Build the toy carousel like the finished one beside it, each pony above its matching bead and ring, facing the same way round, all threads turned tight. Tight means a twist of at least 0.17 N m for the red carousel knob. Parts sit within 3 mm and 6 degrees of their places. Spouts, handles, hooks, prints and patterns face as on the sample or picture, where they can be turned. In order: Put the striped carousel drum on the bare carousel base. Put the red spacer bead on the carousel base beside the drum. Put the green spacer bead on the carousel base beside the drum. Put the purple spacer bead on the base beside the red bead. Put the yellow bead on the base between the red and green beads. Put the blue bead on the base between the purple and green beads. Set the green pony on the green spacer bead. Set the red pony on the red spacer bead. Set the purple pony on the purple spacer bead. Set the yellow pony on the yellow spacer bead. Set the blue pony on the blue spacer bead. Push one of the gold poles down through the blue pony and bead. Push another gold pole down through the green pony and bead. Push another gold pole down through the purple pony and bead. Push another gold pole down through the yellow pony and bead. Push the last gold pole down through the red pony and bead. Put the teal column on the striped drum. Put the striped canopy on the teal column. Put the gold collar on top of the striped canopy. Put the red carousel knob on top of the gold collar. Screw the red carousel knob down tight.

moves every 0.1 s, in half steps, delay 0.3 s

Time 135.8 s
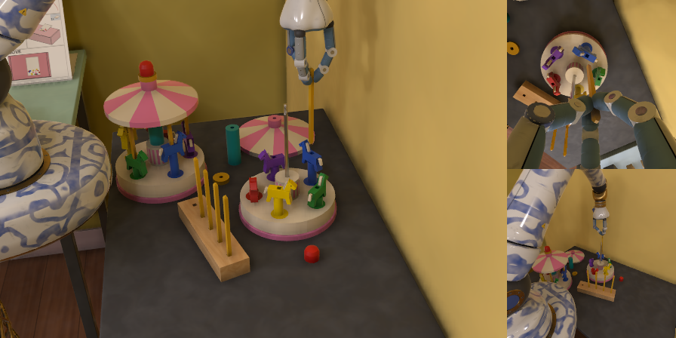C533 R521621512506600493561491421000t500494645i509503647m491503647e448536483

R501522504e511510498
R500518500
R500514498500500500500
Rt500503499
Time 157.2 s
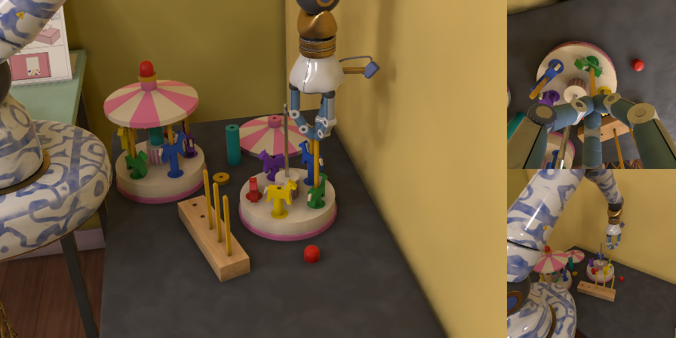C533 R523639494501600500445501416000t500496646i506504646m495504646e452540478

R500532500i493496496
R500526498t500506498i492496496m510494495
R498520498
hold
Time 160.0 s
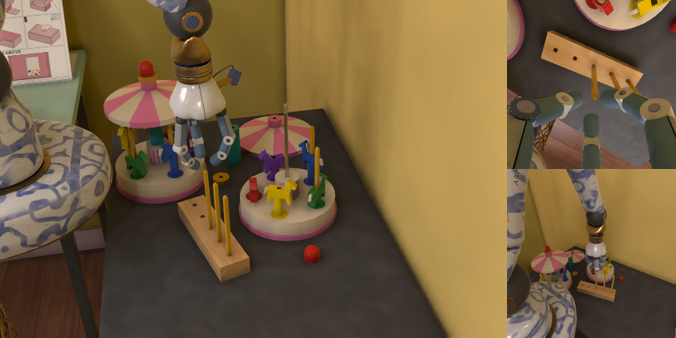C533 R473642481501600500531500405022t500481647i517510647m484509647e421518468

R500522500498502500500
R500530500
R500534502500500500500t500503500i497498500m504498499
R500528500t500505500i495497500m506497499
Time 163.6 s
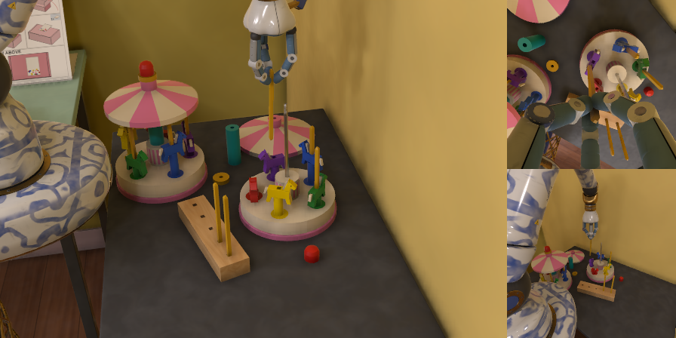C533 R503623519501600500532500405001t500494646i509503647m491503646e439528481

R507506493492494497500
hold
hold
hold
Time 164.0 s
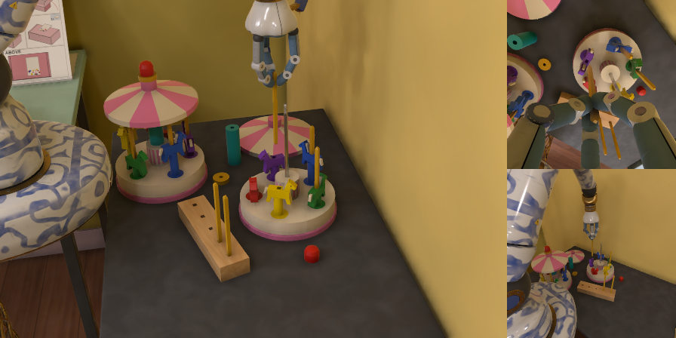C533 R505624518503600495535495407001t500494646i509503647m491503646e440529482

R498508502
R495518505500502500500
R494524509
R494528509500502500500
R495526505
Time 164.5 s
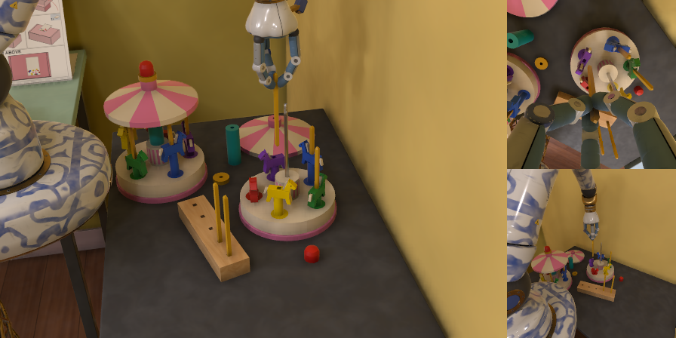C533 R505625518503600495536494407001t500494646i509503647m491503646e440530482

R498522502500502498500e509506497
R498518500
R500514500
hold
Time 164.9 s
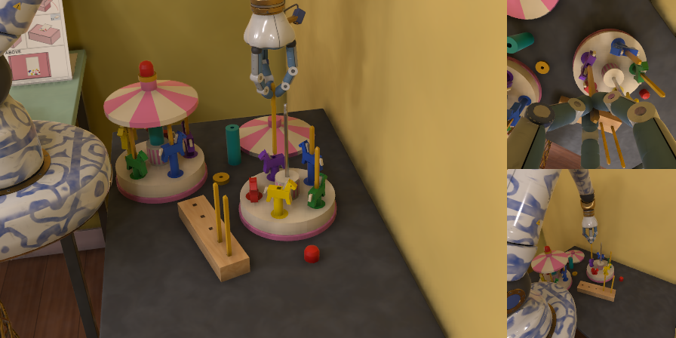C533 R504631519503600494534494406001t500494646i509503647m491503646e442531483

Ri488497494m512495493
hold
hold
R500506498
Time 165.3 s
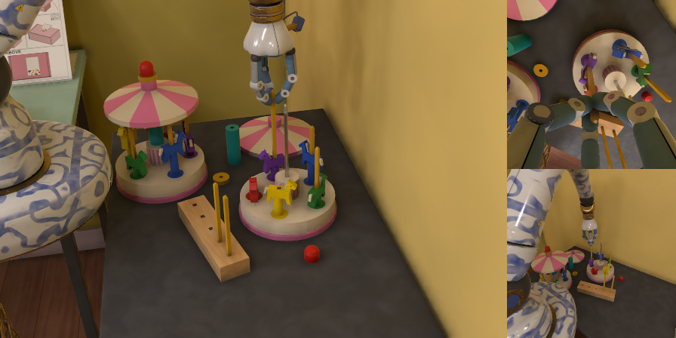C533 R504634519504600494534494406001t500494646i509503647m491503646e443532483

R498514498
R500524498502500500500
R500534498
R500538498
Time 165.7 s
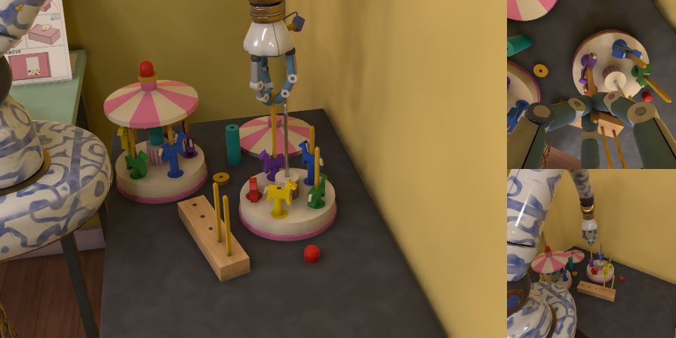C533 R504635519504600494534494406000t500494646i508503647m491503646e443532483

R500536500
R500528500
R500516500
R500508500
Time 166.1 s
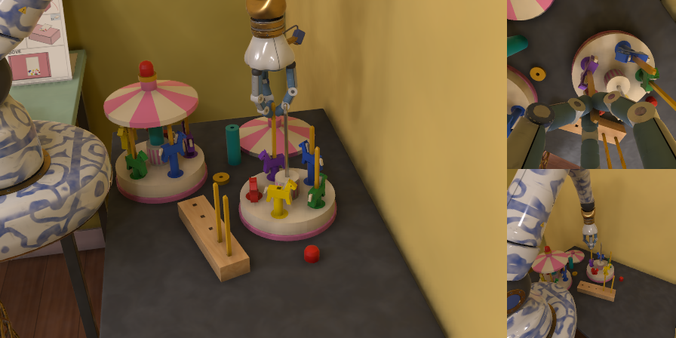C533 R504642519503600495534494406000t500494646i508503647m491503646e446535484

hold
hold
Rt500503499i488496494m512497494
Rt500502499i491497496m509498496
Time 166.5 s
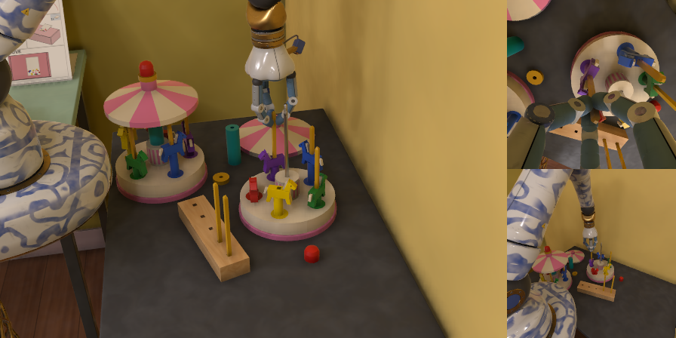C533 R504645519504600495534494406000t500494645i508503647m491503646e447536485

Rt500501500i497499499m503499499
R498500500t500499500i500501500m499500500
R500490498502500500500i501501500m499501500
R500480498504500501500t500498500i501501500m499501500
R501470496504500503500t500497500i502501500m498501500
R503466496506500503500t500493500i505503499m496503499
R503470496506500503500t500493500i504504499m496504500
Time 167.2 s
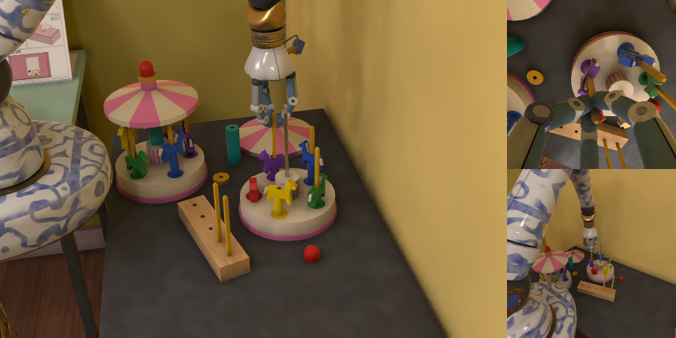C533 R504644519503600496534495406003t500493646i510504647m489503647e447535484

R501476496504500503500m498504500
R500486498t500497501i501502500
hold
hold
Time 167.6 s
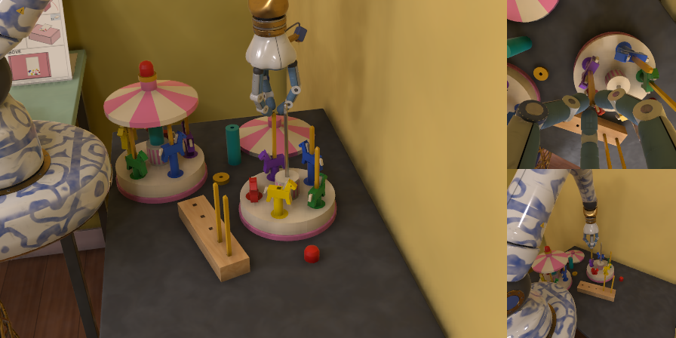C533 R504637518502600500534499406014t500486646i514507646m486506646e444533481

Rt500502500i498499500m502499500
Rt500505500i496498500m504498500
Rt500505500
Rt500505500i496498500m504498500
Rt500505500i496498500m504498500
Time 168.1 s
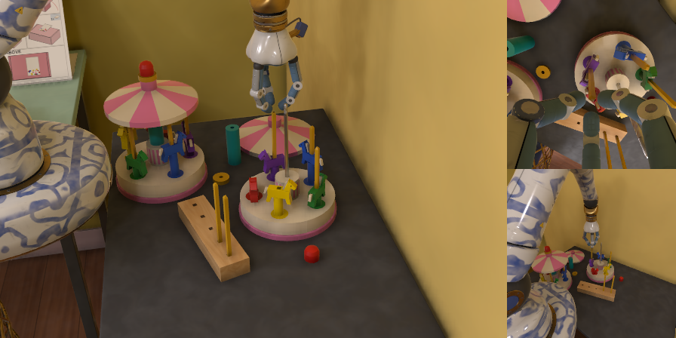C533 R504636518501600500534500406014t500485647i514507646m487507646e444533481

Rt500505500i496498500m504498500
Rt500505500i496498500m504498500
Ri495498500m504498500
Rt500502499i498499499m502499499
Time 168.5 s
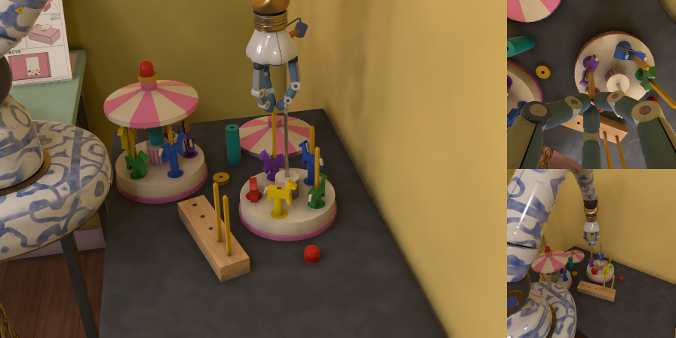C533 R504636518501600500534500406003t500492647i509505647m491505646e444533481

Rt500505498i494496497m506496497
Rt500506497
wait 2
R500506498
R500510498
R498512500
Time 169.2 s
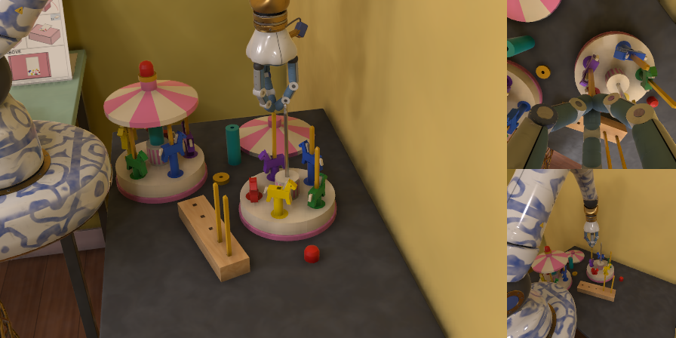C533 R504636518501600500534500406000t500494647i507504647m493504647e444533481

R496514501500500502500
R498518502
R498524502t500506497i493496496m507495496
R498530502
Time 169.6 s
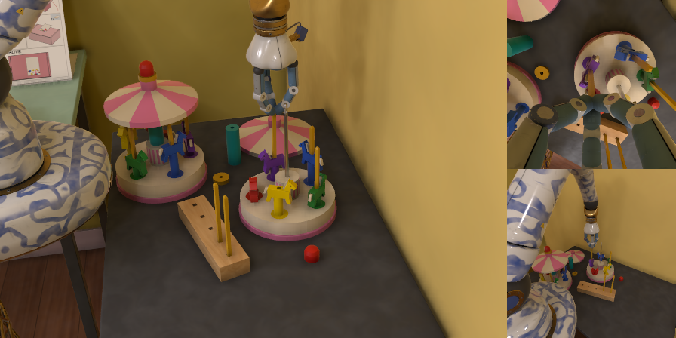C533 R504639518501600500534500406000t500495647i506504647m494504647e445533481

R500532500
R500528498
R500524498
Rm507496496
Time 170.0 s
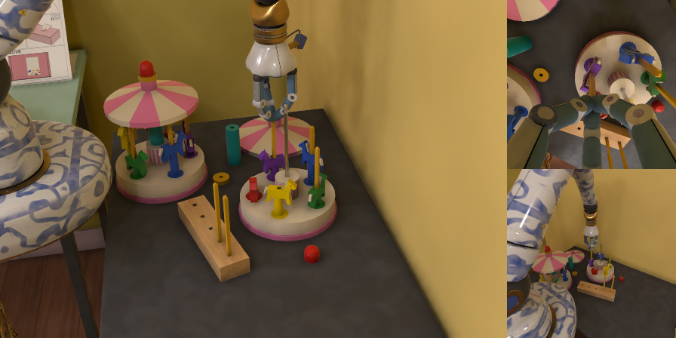C533 R504643518500600500534500406000t500495647i506504647m495504646e447535482

R498516500i493496496
hold
hold
R500500498e501500492
R500482498t500504498i495497497m505497497e496492489
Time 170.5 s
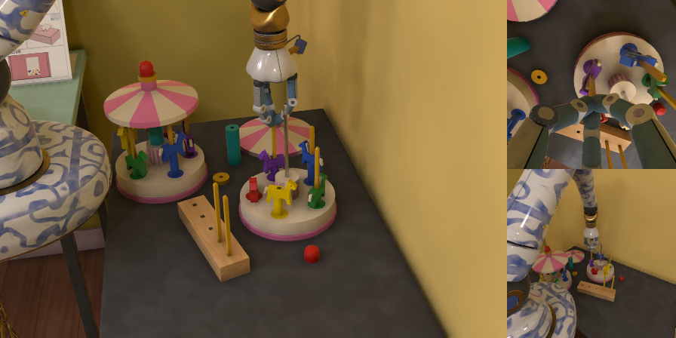C533 R504645518501600500534500406000t500496646i506503646m494504646e448536482

R498458498t500501499i498499499m502499499e484482489
R493442495t500496500i503501500m497501500
R481446483t500491500i507504500m493503500
R469462469500498500500t500488500i510505500m490505500
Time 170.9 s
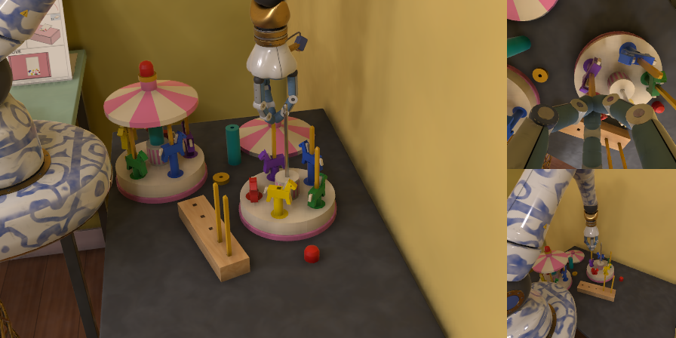C533 R504642518500600500534500406000t500495646i506504647m494504646e447535481

R451484452500496500500t500490500i508504500m492504500
R440506435500496500500
R438518423500496502500
R443522416500496502500
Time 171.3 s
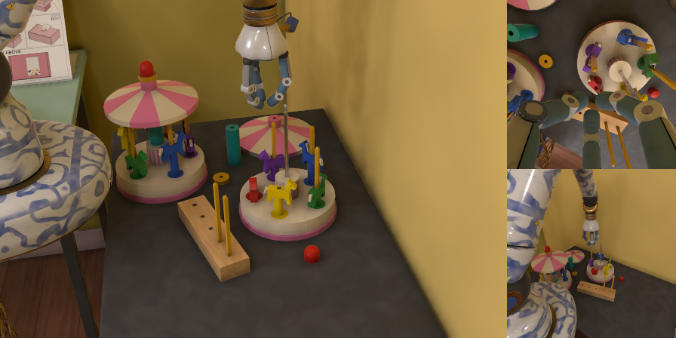C533 R496632511501600500535500406017t500484647i515508647m486508647e437526476

R450522409500494502500
R457522406
R467522405500496500500
R478520413498496500500
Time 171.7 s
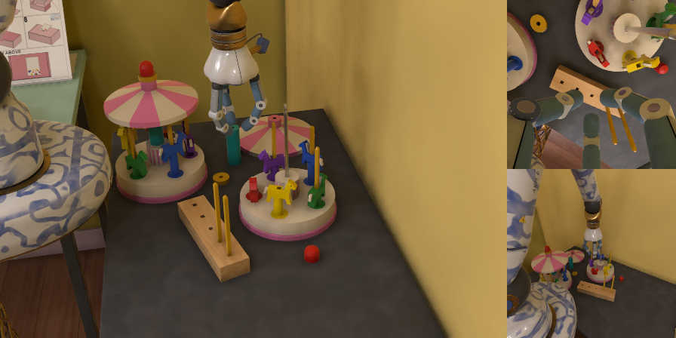C533 R484637493501600500539500408021t500482647i516509647m484509647e427520470

R485516431498496502500
R490510450
R494504473
hold
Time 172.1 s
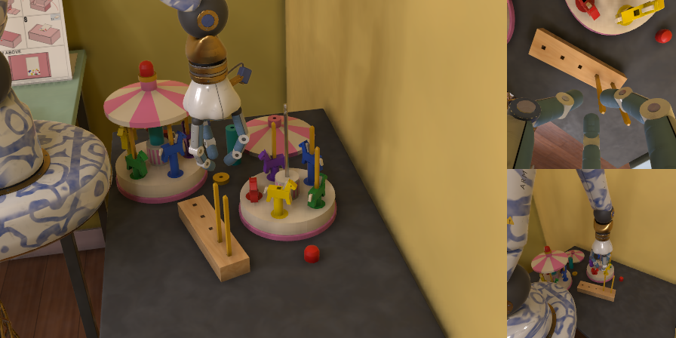C533 R478641474501600500542500409021t500482647i516509647m484509647e423519464

hold
hold
R500504500
R500508500
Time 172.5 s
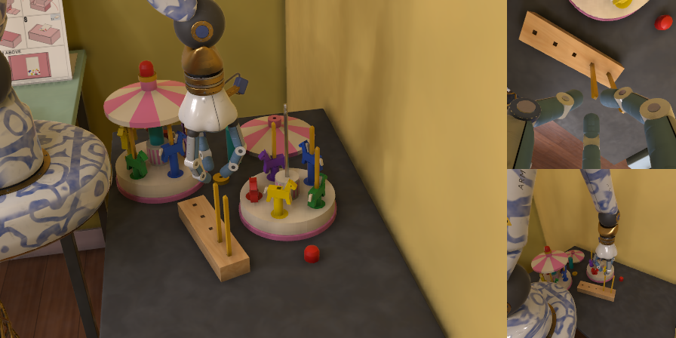C533 R477642471500600500542500409021t500482647i516509647m484509647e423519463

R500514502
R500520502500502498500
R502530500e522512489
R500536500t500503500i497499500m503499500
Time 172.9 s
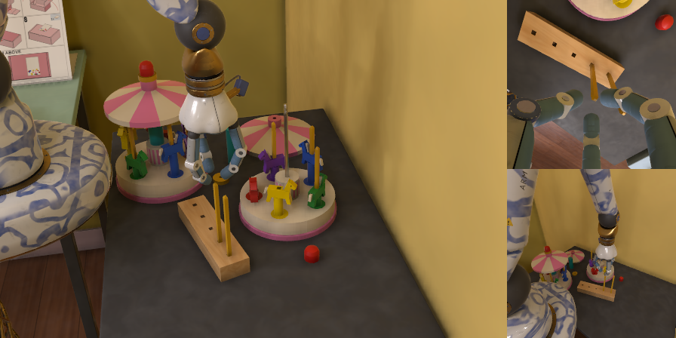C533 R477643471500600500542500409021t500482647i516509647m484509647e424520463

R500530500t500505500i495498500m504498500
R500518502t500505500m504497500
R500508500500500500500t500505500i495497500m504497500
Rt500505500i495497500m505497500
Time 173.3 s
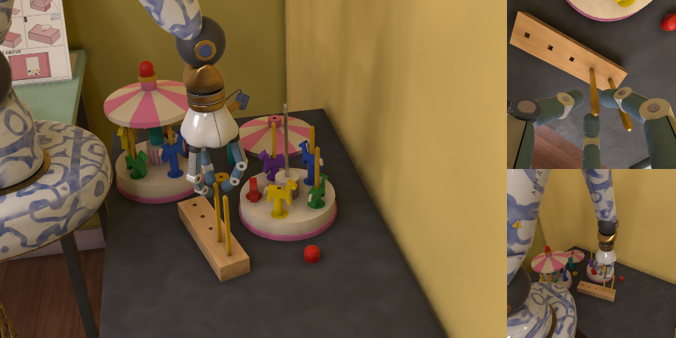C533 R477650471501600500541499409019t500483647i515509647m485509647e428522462

Rt500505500i495497500m505498500
Rt500505500i495497500m505497500
Rt500505500i499500499m500500499
Rt500501499i497499498m503499498
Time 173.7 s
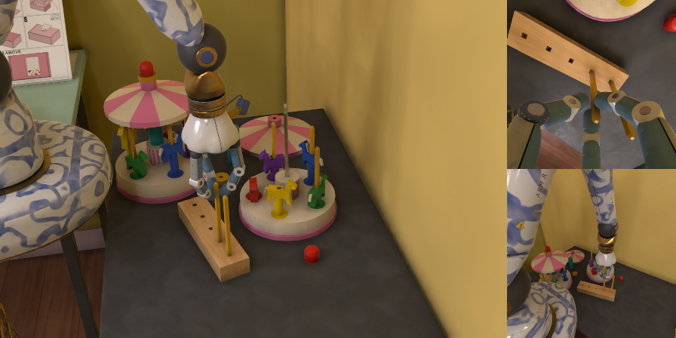C533 R478651471501600500541500409007t500489647i510506647m489506647e431523461

R500498500t500503498i492496496m508497496
R500486500t500505496i488493493m512494493
R500468500m512494494
R500448500t500506497i489495494
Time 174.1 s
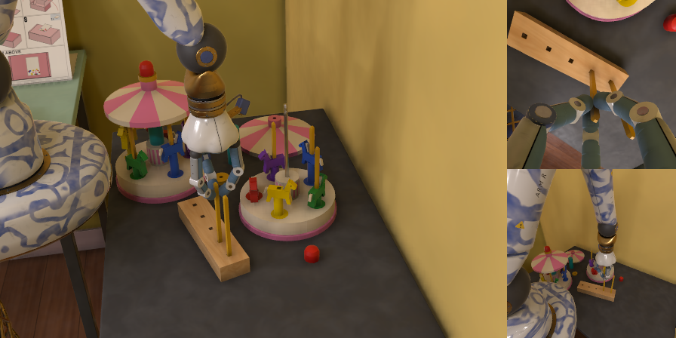C533 R478651471501600500541499409003t500493646i509505647m490505647e430523461

R504434503500496500500i489496494
R516432511500482500500
R531434519498468498500t500505497m511496494
R549442532497450495500
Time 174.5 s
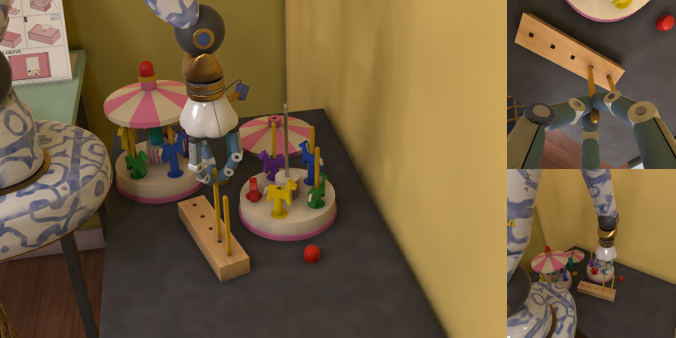C533 R478641471501600500542499409000t500494645i509503647m491503647e422519463

R564448541497434495500
R574456544497426495500
R570464544495430495500t500504498i488497494
R557470536495442495500e532516491
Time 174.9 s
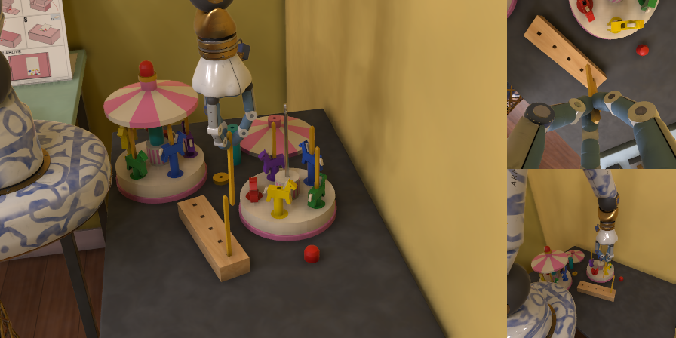C533 R486628477504600499567496426000t500494645i509503647m491503647e419517465

R541478525497458495500
R520490511498478498500
R505498505
hold
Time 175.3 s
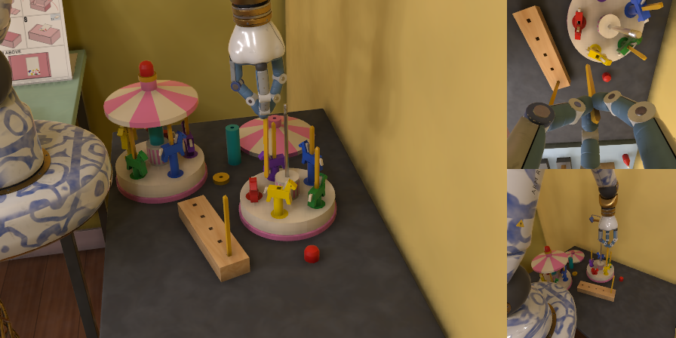C533 R501620485508600498595491469000t500494645i509503647m491503647e428521463

hold
R504510501
R508522503
R509530506500498500500
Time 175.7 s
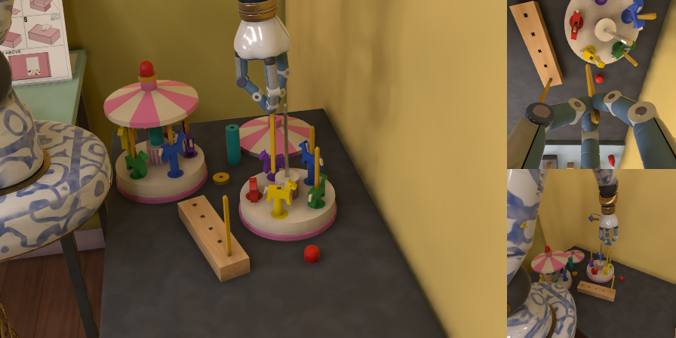C533 R502620486509600498596491472000t500494645i509503647m491503647e428521463

R509534508
R505530505
R504526503i487498494m512496494
R502520500
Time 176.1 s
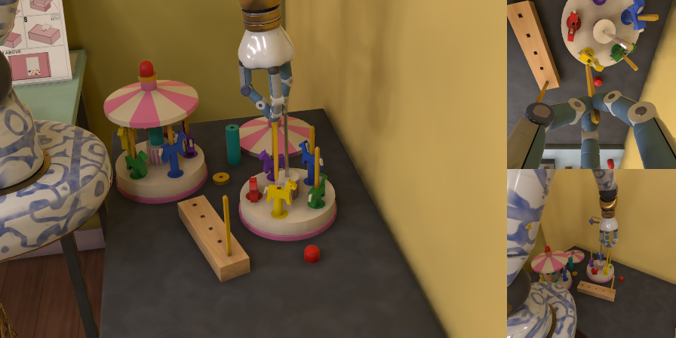C533 R504626487508600498596491473000t500494645i509503647m491503647e433524463

R500512500
R500506500
hold
hold
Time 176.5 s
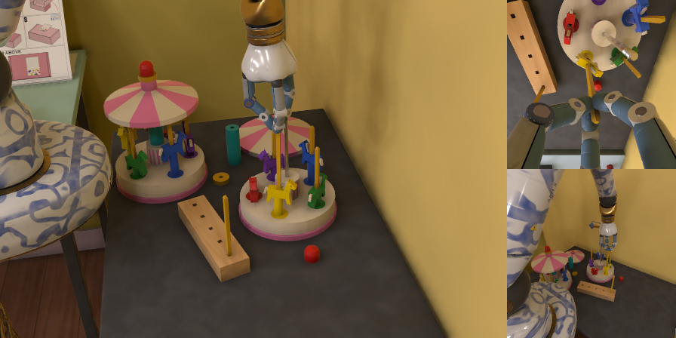C533 R504631488508600498596491472000t500494645i508504647m491503647e435525463

hold
R498504500500500498500
R498512500
R498520500498500498500t500503499
R498528500
